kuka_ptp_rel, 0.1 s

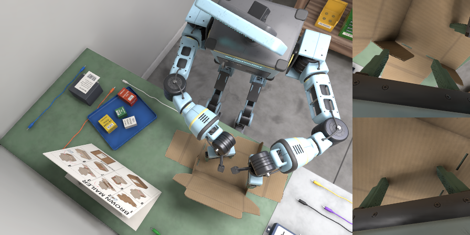R joints 117 1 -94 68 90 -86 37, 543 45 15, 0 0 -100, 51 -86 0, 99. L joints 118 31 -80 79 88 -100 -27, 588 192 96, -2 0 -100, -97 -26 2, 87. Torso joints 384. Base. Camera 908 50 1232, -36 -20 -91, -40 92 -5

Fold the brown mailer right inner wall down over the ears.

R: PTP_REL {A1 -0.01, A2 -0.02, A3 0.00, A4 -0.06, A5 0.00, A6 0.00, A7 -0.03}
R: GRIP(99.9)
L: PTP_REL {A1 -0.52, A2 1.21, A3 0.21, A4 2.73, A5 0.08, A6 0.09, A7 1.49}
L: GRIP(86.5)
